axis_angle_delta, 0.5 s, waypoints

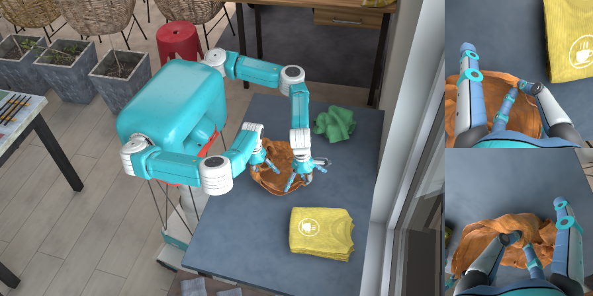R 335 18 101, 0 5 -100, -18 98 5, 0, tips 0 -1 124, 75 0 122, 0 10 128, -84 0 119. L 526 39 97, 14 -5 -99, 79 -60 14, 0, tips 0 5 124, 85 0 118, 0 -8 124, -85 0 118. Base. Camera 839 -873 1369, -40 54 -74, 87 48 -12

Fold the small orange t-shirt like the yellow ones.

right position: -2.2 3.7 7.2; rotation: 0.76 0.04 -0.65 8.6; thumb: 0.0 3.3 -3.1; index: 0.0 0.0 0.0; middle: 0.0 -5.0 -5.3; ring: -0.1 0.0 0.0
left position: 0.8 3.1 7.2; rotation: -0.40 -0.89 -0.21 7.4; thumb: 0.0 -3.2 -2.9; index: 0.1 0.0 0.0; middle: 0.0 4.2 -4.4; ring: 0.0 0.0 -0.1
